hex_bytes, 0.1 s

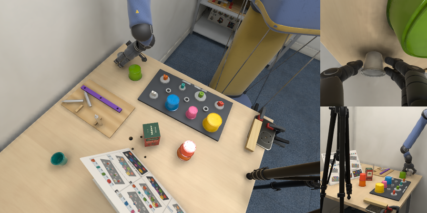R -166 747 745, -54 78 31, -49 1 -87, 57, tips 0 -41 177, 15 39 178, -15 39 178. Base. Camera 783, 6 87 49, 100 -7 0

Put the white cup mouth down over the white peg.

7FD7FF805800800800AE58008148008007ED8008007ED800800800800
